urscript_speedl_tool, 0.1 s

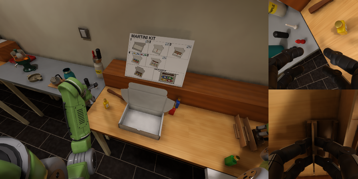R 743 676 276, 7 98 17, -93 0 37, 0, tips 18 -7 146, 18 7 146, -18 7 146, -18 -6 146. L -283 542 470, -11 82 56, 54 53 -66, 33, tips 18 25 147, 18 -25 147, -18 -25 147, -18 25 146. Base. Camera 1569, 0 72 69, 100 0 0

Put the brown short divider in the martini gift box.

speedl(in_tool([-0.019, -0.001, -0.154, 0.00, 0.00, 0.00]), a=5) # right
rq_move(255) # right
set_thumb([0.000, 0.000, 0.000]) # right
set_index([0.000, 0.000, 0.000]) # right
set_middle([0.000, 0.000, 0.000]) # right
set_ring([0.000, 0.000, 0.000]) # right
speedl(in_tool([0.000, 0.000, 0.000, 0.00, 0.00, 0.00]), a=5) # left
rq_move(187) # left
set_thumb([0.000, 0.000, 0.000]) # left
set_index([0.000, 0.000, 0.000]) # left
set_middle([0.000, 0.000, 0.000]) # left
set_ring([0.000, 0.000, 0.000]) # left
set_base([0.000, 0.000, 0.00])
